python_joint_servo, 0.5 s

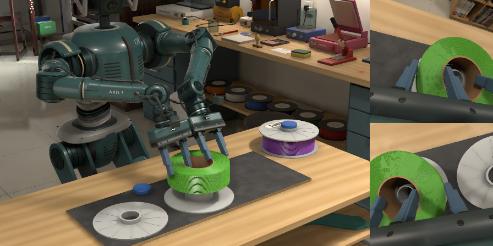R joints 99 42 -101 79 86 -71 51, 617 -260 981, 34 0 -94, -20 -98 -7, 49. L joints 103 -12 -119 54 -99 46 68, 645 -134 983, 64 -20 -74, -23 -97 7, 48. Torso joints 382. Base. Camera 1687 -1369 1679, -64 68 -35, 73 68 -3
right.servo_j([1.734, 0.728, -1.768, 1.375, 1.492, -1.231, 0.894])
right.gripper.move(0.049)
left.servo_j([1.792, -0.209, -2.073, 0.951, -1.732, 0.796, 1.188])
left.gripper.move(0.048)
torso.move(0.382)
base.move(0.000, 0.000, 0.000)

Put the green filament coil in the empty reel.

right.servo_j([1.674, 0.729, -1.785, 1.377, 1.446, -1.168, 0.932])
right.gripper.move(0.039)
left.servo_j([1.722, -0.209, -2.083, 0.952, -1.833, 0.767, 1.255])
left.gripper.move(0.039)
